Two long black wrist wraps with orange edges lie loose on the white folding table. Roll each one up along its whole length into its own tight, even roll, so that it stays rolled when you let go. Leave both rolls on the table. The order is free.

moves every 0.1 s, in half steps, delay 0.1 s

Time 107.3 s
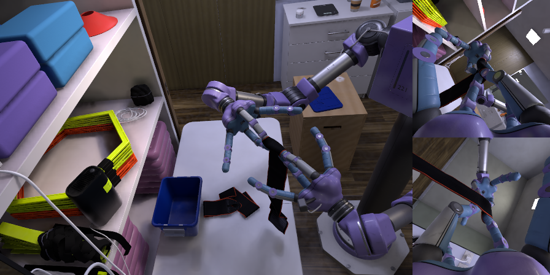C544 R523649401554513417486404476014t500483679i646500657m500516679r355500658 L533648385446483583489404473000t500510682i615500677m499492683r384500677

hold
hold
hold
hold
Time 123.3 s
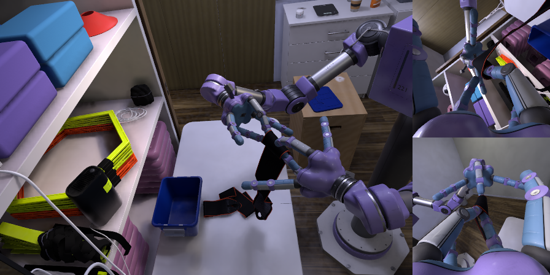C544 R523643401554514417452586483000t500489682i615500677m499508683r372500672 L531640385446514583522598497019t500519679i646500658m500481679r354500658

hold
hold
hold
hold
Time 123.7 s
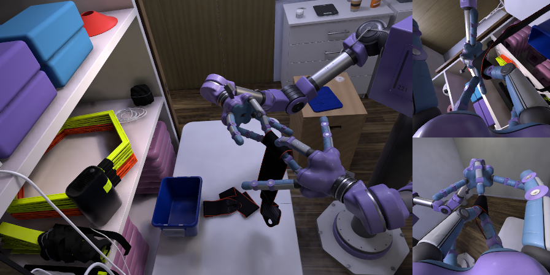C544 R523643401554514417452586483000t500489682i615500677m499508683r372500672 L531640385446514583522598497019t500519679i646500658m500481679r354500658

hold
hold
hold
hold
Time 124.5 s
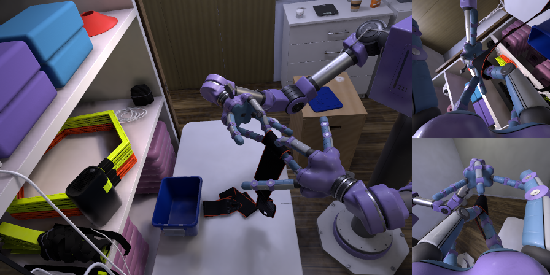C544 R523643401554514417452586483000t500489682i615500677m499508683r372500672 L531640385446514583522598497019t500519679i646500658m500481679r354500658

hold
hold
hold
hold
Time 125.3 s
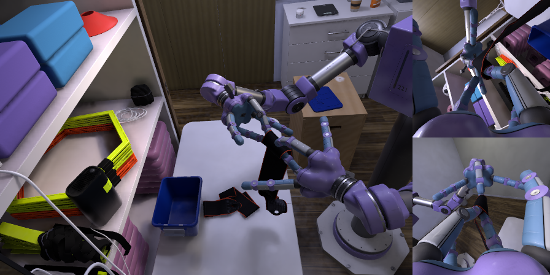C544 R523643401554514417452586483000t500489682i615500677m499508683r372500672 L531640385446514583522598497019t500519679i646500658m500481679r354500658

hold
hold
hold
hold
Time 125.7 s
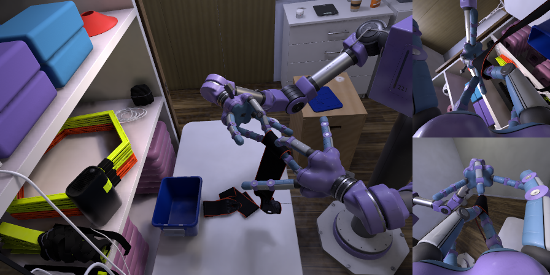C544 R523643401554514417452586483000t500489682i615500677m499508683r372500672 L531640385446514583522598497019t500519679i646500658m500481679r354500658

hold
hold
hold
hold
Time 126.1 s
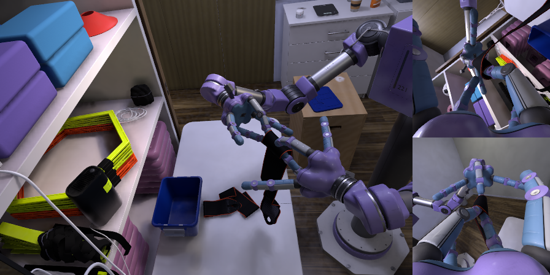C544 R523643401554514417452586483000t500489682i615500677m499508683r372500672 L531640385446514583522598497019t500519679i646500658m500481679r354500658

hold
hold
hold
hold
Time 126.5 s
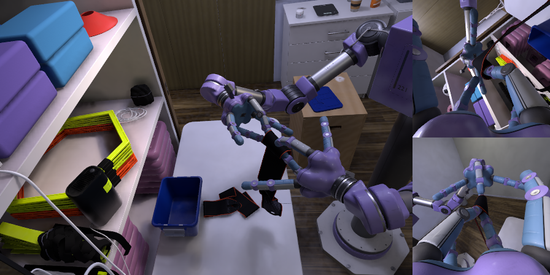C544 R523643401554514417452586483000t500489682i615500677m499508683r372500672 L531640385446514583522598497019t500519679i646500658m500481679r354500658

hold
hold
hold
hold
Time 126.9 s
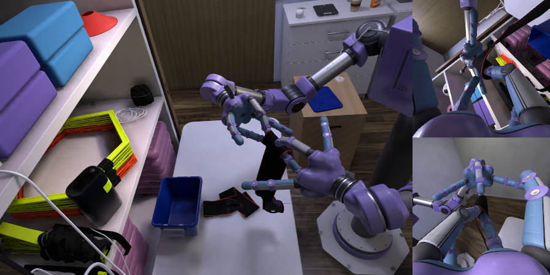C544 R523643401554514417452586483000t500489682i615500677m499508683r372500672 L531640385446514583522598497019t500519679i646500658m500481679r354500658

hold
hold
hold
hold
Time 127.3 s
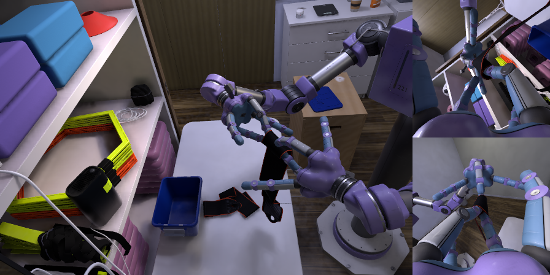C544 R523643401554514417452586483000t500489682i615500677m499508683r372500672 L531640385446514583522598497019t500519679i646500658m500481679r354500658

hold
hold
hold
hold
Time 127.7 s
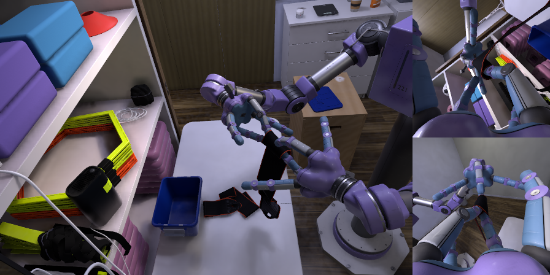C544 R523643401554514417452586483000t500489682i615500677m499508683r372500672 L531640385446514583522598497019t500519679i646500658m500481679r354500658

hold
hold
hold
hold
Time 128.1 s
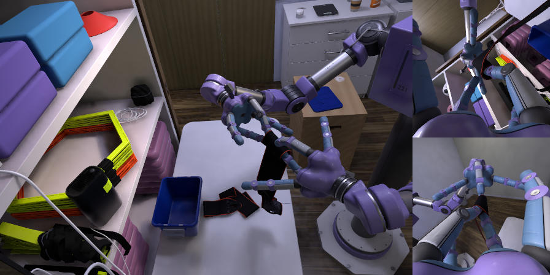C544 R523643401554514417452586483000t500489682i615500677m499508683r372500672 L531640385446514583522598497019t500519679i646500658m500481679r354500658

hold
hold
hold
hold
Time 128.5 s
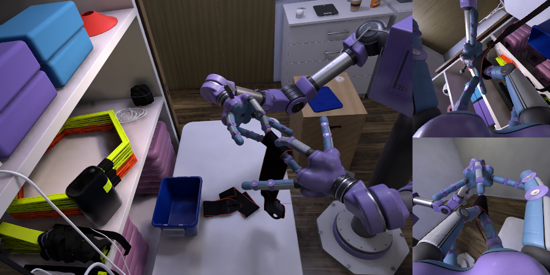C544 R523643401554514417452586483000t500489682i615500677m499508683r372500672 L531640385446514583522598497019t500519679i646500658m500481679r354500658

hold
hold
hold
hold
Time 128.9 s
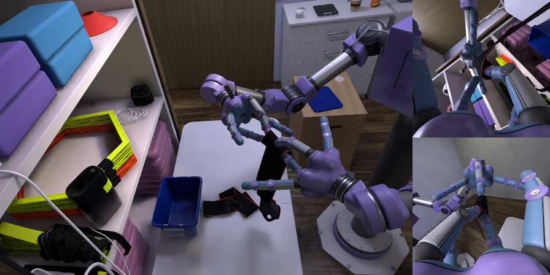C544 R523643401554514417452586483000t500489682i615500677m499508683r372500672 L531640385446514583522598497019t500519679i646500658m500481679r354500658

hold
hold
hold
hold
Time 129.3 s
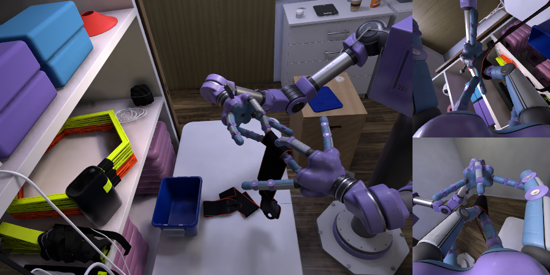C544 R523643401554514417452586483000t500489682i615500677m499508683r372500672 L531640385446514583522598497019t500519679i646500658m500481679r354500658

hold
hold
hold
hold
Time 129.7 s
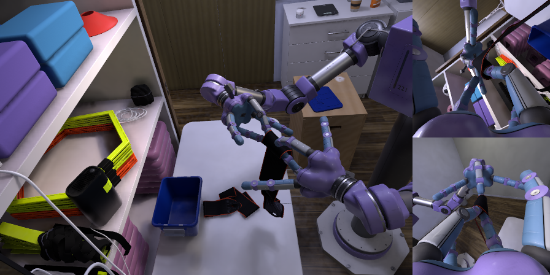C544 R523643401554514417452586483000t500489682i615500677m499508683r372500672 L531640385446514583522598497019t500519679i646500658m500481679r354500658

hold
hold
hold
hold
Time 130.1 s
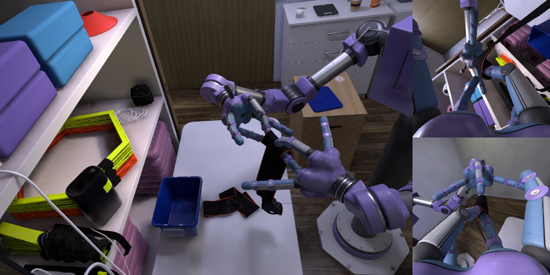C544 R523643401554514417452586483000t500489682i615500677m499508683r372500672 L531640385446514583522598497019t500519679i646500658m500481679r354500658

hold
hold
hold
hold
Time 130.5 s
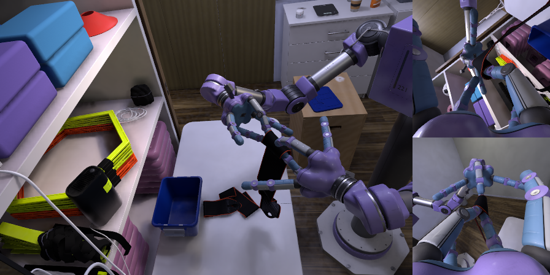C544 R523643401554514417452586483000t500489682i615500677m499508683r372500672 L531640385446514583522598497019t500519679i646500658m500481679r354500658

hold
hold
hold
hold
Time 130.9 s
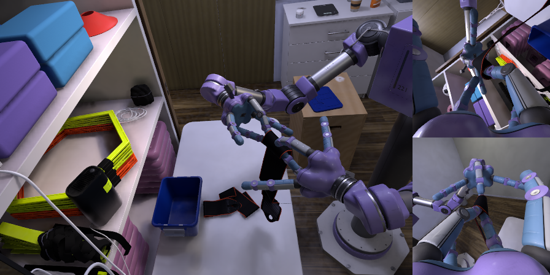C544 R523643401554514417452586483000t500489682i615500677m499508683r372500672 L531640385446514583522598497019t500519679i646500658m500481679r354500658

hold
hold
hold
hold
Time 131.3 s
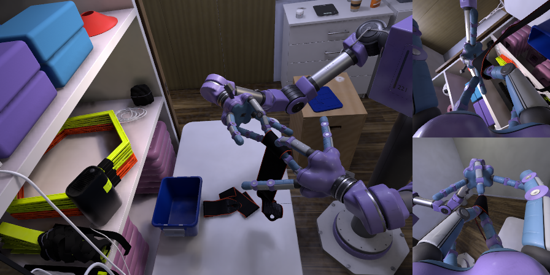C544 R523643401554514417452586483000t500489682i615500677m499508683r372500672 L531640385446514583522598497019t500519679i646500658m500481679r354500658

hold
hold
hold
hold
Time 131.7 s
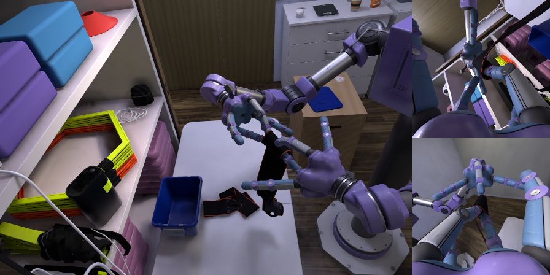C544 R523643401554514417452586483000t500489682i615500677m499508683r372500672 L531640385446514583522598497019t500519679i646500658m500481679r354500658

hold
hold
hold
hold
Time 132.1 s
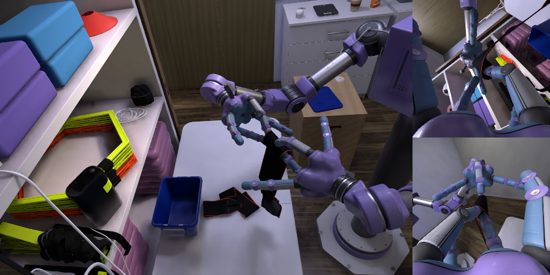C544 R523643401554514417452586483000t500489682i615500677m499508683r372500672 L531640385446514583522598497019t500519679i646500658m500481679r354500658

hold
hold
hold
hold
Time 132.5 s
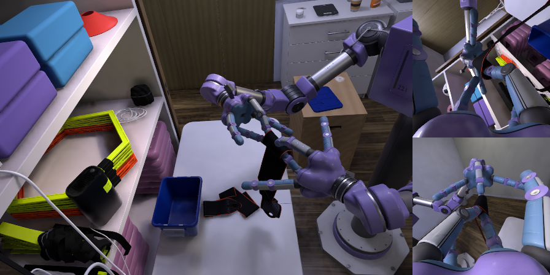C544 R523643401554514417452586483000t500489682i615500677m499508683r372500672 L531640385446514583522598497019t500519679i646500658m500481679r354500658

hold
hold
hold
hold
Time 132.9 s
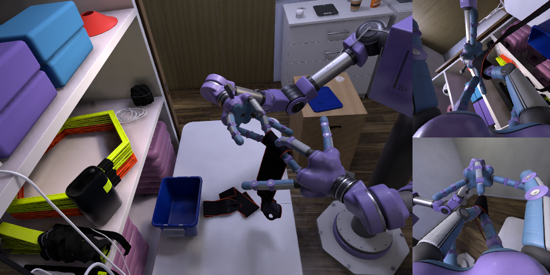C544 R523643401554514417452586483000t500489682i615500677m499508683r372500672 L531640385446514583522598497019t500519679i646500658m500481679r354500658

hold
hold
hold
R500500500500500498500 L502500502489502517500
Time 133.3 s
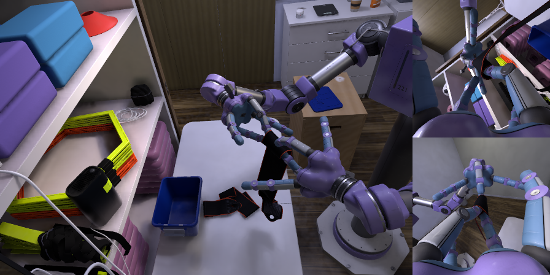C544 R523643401554514417452586483000t500489682i615500677m499508683r372500672 L531640385446514583522598497019t500519679i646500658m500481679r354500658

R500500500502500496500 L506500504477506536500
R500500500507502489500 L511500507462510557500
R500498498513502483500 L513502509452512574500
R498498498518504473500 L513506509450514578500
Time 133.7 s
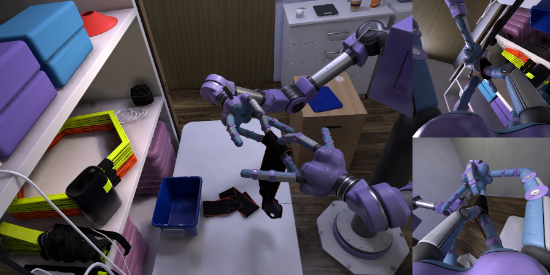C544 R523643401554514417457589487000t500489682i615500677m499508683r372500672 L533640386446514583490597477019t500519679i646500658m500481679r354500658

R498498498521506464500 L512508505453512570500
R496500498525508462500 L508504503466508551500
R498500498525506464500 L504502504478506532500
R498498498520504470500 L502502502493502511500
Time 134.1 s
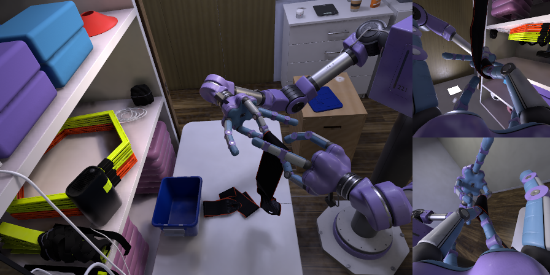C544 R522642401554513417477597501000t500489682i615500677m499508683r372500672 L535641387445514583450574455019t500519679i646500658m500481679r354500658

R498498498514504477500 L500502500502500498500
hold
hold
R500502500500500500500
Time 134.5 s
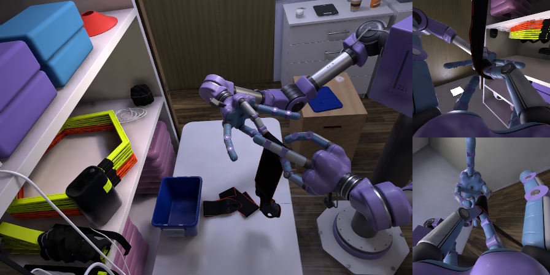C544 R522642400554513417494599512000t500490682i615500677m498508683r372500672 L535641387446514583447571453019t500519679i646500658m500481679r354500658

hold
hold
hold
hold
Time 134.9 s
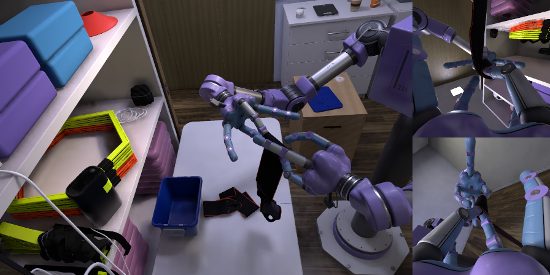C544 R522642400554513417494599512000t500490682i615500677m498508683r372500672 L535641387446514583447571453019t500519679i646500658m500481679r354500658

hold
hold
hold
hold
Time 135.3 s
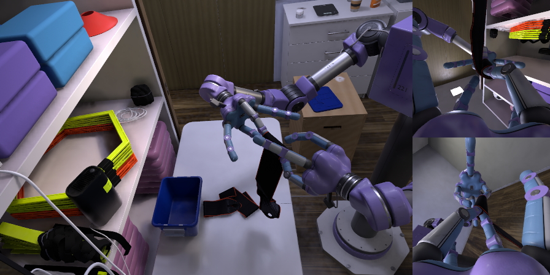C544 R522642400554513417494599512000t500490682i615500677m498508683r372500672 L535641387446514583447571453019t500519679i646500658m500481679r354500658

hold
hold
hold
hold
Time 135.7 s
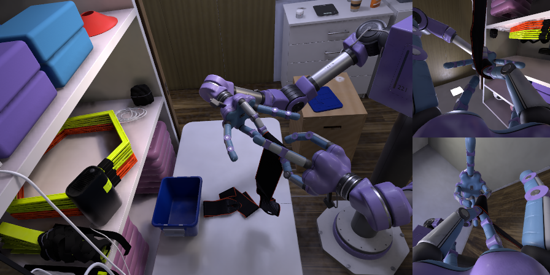C544 R522642400554513417494599512000t500490682i615500677m498508683r372500672 L535641387446514583447571453019t500519679i646500658m500481679r354500658

hold
hold
hold
hold
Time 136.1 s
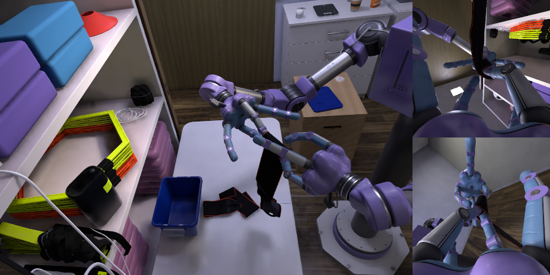C544 R522642400554513417494599512000t500490682i615500677m498508683r372500672 L535641387446514583447571453019t500519679i646500658m500481679r354500658

hold
hold
hold
hold
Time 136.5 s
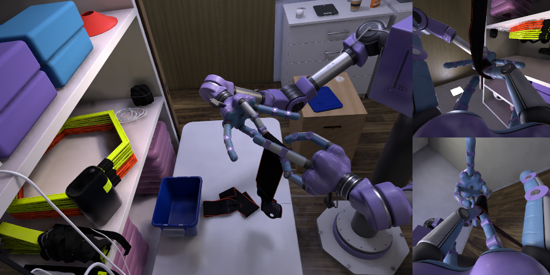C544 R522642400554513417494599512000t500490682i615500677m498508683r372500672 L535641387446514583447571453019t500519679i646500658m500481679r354500658

hold
hold
hold
hold
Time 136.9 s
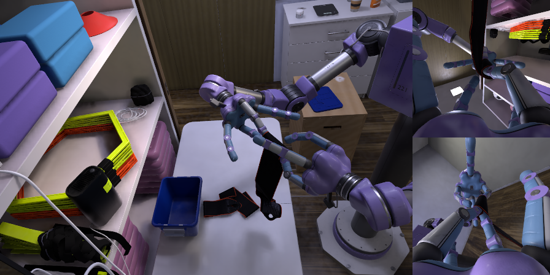C544 R522642400554513417494599512000t500490682i615500677m498508683r372500672 L535641387446514583447571453019t500519679i646500658m500481679r354500658

hold
hold
hold
hold
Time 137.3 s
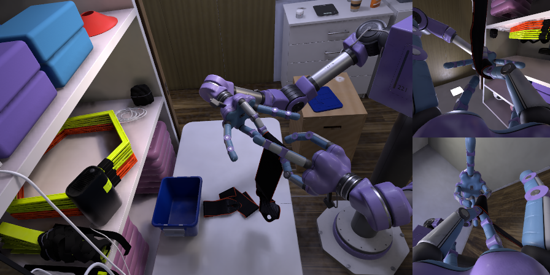C544 R522642400554513417494599512000t500490682i615500677m498508683r372500672 L535641387446514583447571453019t500519679i646500658m500481679r354500658

hold
hold
hold
hold
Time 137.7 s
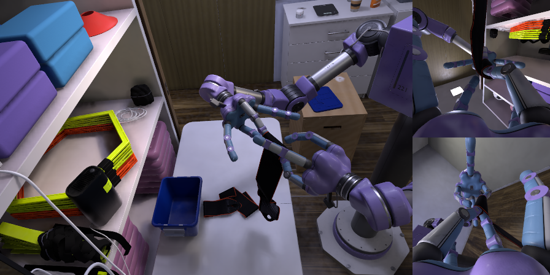C544 R522642400554513417494599512000t500490682i615500677m498508683r372500672 L535641387446514583447571453019t500519679i646500658m500481679r354500658

hold
hold
hold
hold
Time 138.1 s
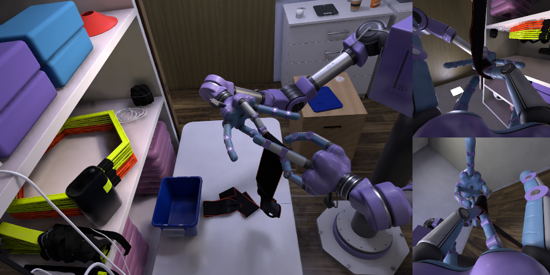C544 R522642400554513417494599512000t500490682i615500677m498508683r372500672 L535641387446514583447571453019t500519679i646500658m500481679r354500658

hold
hold
hold
hold
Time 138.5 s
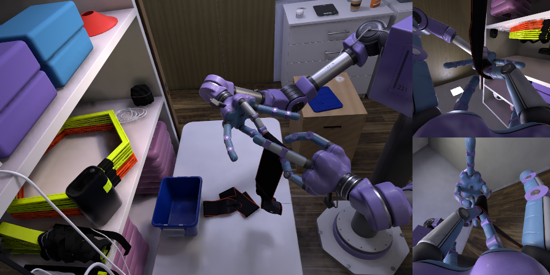C544 R522642400554513417494599512000t500490682i615500677m498508683r372500672 L535641387446514583447571453019t500519679i646500658m500481679r354500658

hold
hold
hold
hold
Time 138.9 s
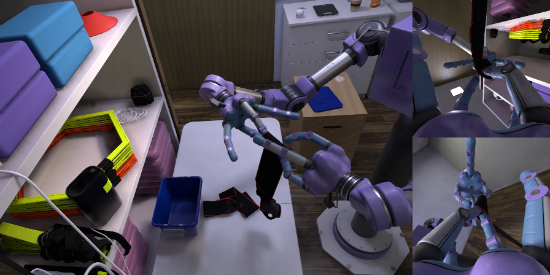C544 R522642400554513417494599512000t500490682i615500677m498508683r372500672 L535641387446514583447571453019t500519679i646500658m500481679r354500658

hold
hold
hold
hold
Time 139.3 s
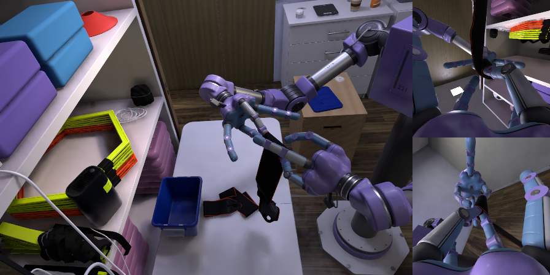C544 R522642400554513417494599512000t500490682i615500677m498508683r372500672 L535641387446514583447571453019t500519679i646500658m500481679r354500658

hold
hold
hold
hold
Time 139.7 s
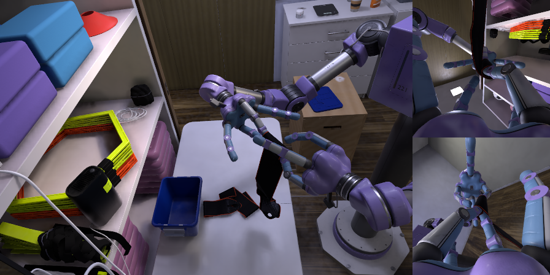C544 R522642400554513417494599512000t500490682i615500677m498508683r372500672 L535641387446514583447571453019t500519679i646500658m500481679r354500658

hold
hold
hold
hold
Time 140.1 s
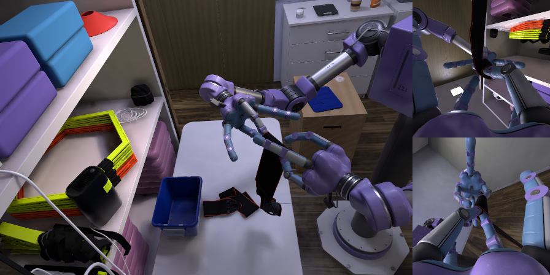C544 R522642400554513417494599512000t500490682i615500677m498508683r372500672 L535641387446514583447571453019t500519679i646500658m500481679r354500658

L498496498513496481500
L494494496527494460500
L490494495539490439500
L487494493548488426500
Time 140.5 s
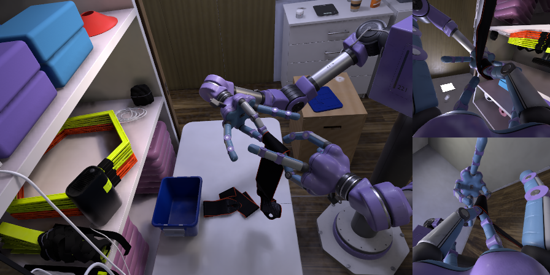C544 R522642400554513417494599512000t500490682i615500677m498508683r372500672 L535641387446514583459582459019t500519679i646500658m500481679r354500658

L487496491554486418500
L485500489556484415500
L485502489557484413500
L487504491557484413500
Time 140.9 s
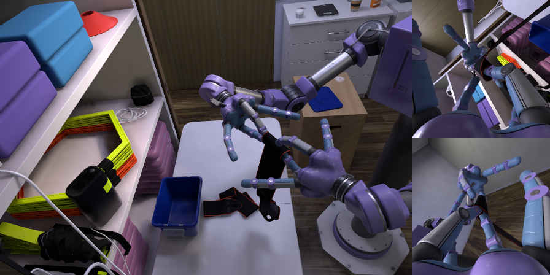C544 R522642400554513417494599512000t500490682i615500677m498508683r372500672 L531640385446514583525597499019t500519679i646500658m500481679r354500658

L487508491558486415500
L489512491558486415500
L493516492556486415500t500498499m500503498r501500501
L498516496556484415500t500495497i495500504m500508496r505500504
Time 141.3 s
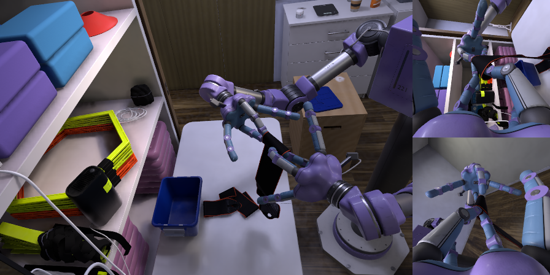C544 R522642400554513417494599512000t500489682i615500677m498508683r372500672 L529642383446514583574555539019t500519679i646500658m500481679r354500658

L500516498554484418500t500499500i500500499m500502499r501500500
L502516498554486418500t500498499i498500502m500504498r502500502
L504516500556486417500t500503502i503500497m500496502r497500497
L506514504560488419500t500499500i500500501m500501500r499500500
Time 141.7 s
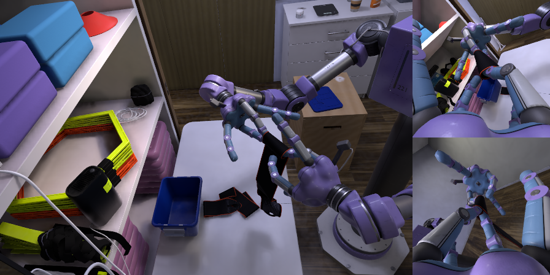C544 R522642400554513417494599512000t500489682i615500677m498508683r372500672 L529645382446514583583494555012t500517677i644500659m500485677r356500659

L506512506564488421500t500501501i502500499m500496502r499500499
L508514505574492422500t500498499i500500501m500502499r498500498
L509516509584496425500t500499501i501500499m500499502r498500498
L509516511589502427500t500499499i499500500m500502499r501500500
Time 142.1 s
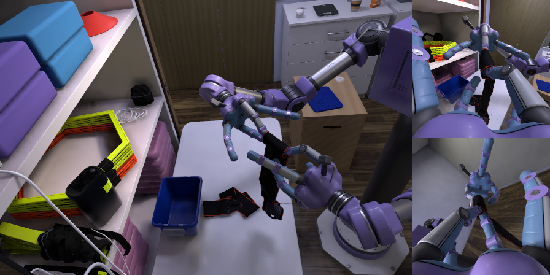C544 R522642400554513417494599512000t500489682i615500677m498508683r372500672 L531648383446504584548420535013t500516678i645500659m500484677r355500658

L509510513585506431500t500496498i496500503m500506497r505500504
L509506509568508441500t500499500i501500500m500501500r499500499
L506502506545508454500t500497499i498500502m500504498r501500501
L502500502522506476500t500496498i494500505m500506497r507500505
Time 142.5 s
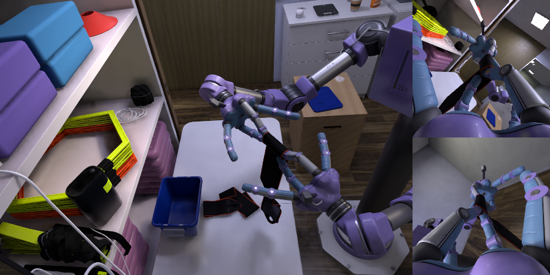C544 R522642400554513417494599512000t500489682i615500677m498508683r372500672 L532649386446484582504401483008t500514677i644500659m500487677r357500659

L500500502t500503502i502500498m500497502r498500498
Lt500501501i502500499m500499501r498500499
L500500500500500500500t500499500i496500503m500501500r503500503
Lt500502501i503500498m500497502r497500498
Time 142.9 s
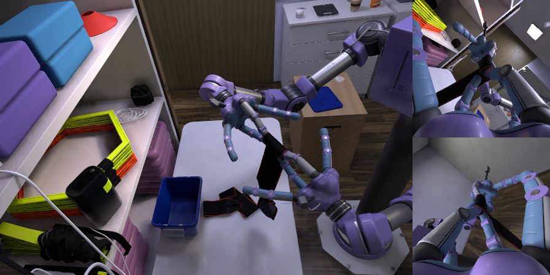C544 R522642400554513417494599512000t500489682i615500677m498508683r372500672 L532649386446482582497403477007t500514678i643500660m500487677r357500660

hold
hold
hold
hold
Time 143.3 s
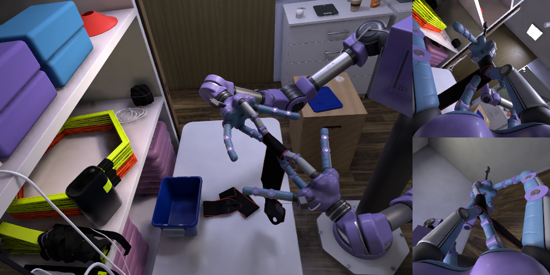C544 R522642400554513417494599512000t500489682i615500677m498508683r372500672 L532649386446482582496403477011t500516679i645500658m500485678r355500659

hold
Lm500499500
hold
hold
